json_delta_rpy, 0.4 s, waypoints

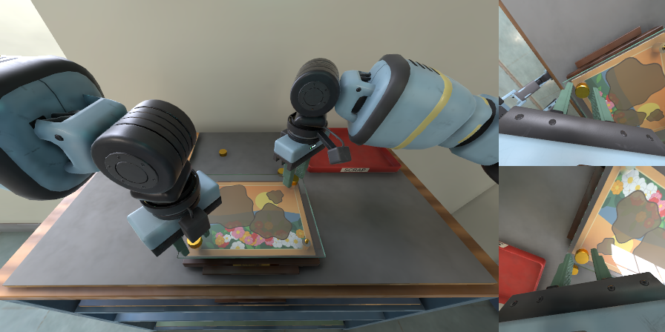R 507 -107 82, 0 -2 -100, -63 78 -1, 34. L 360 99 80, 0 2 -100, 75 -67 -1, 34. Base. Head 0 44. Camera 220 0 396, 72 0 -69, 0 -100 0

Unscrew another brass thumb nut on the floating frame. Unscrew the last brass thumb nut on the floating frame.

{"right": {"position": {"x": 0.3, "y": 0.3, "z": 0.0}, "rotation": {"roll": 0.8, "pitch": -0.5, "yaw": -54.8}}, "left": {"position": {"x": 0.3, "y": 0.3, "z": -0.1}, "rotation": {"roll": -0.5, "pitch": 0.8, "yaw": -54.9}}, "base": {"forward": -0.6, "left": 0.2, "turn_left": 0.0}, "head": {"pan": -0.1, "tilt": 0.0}}
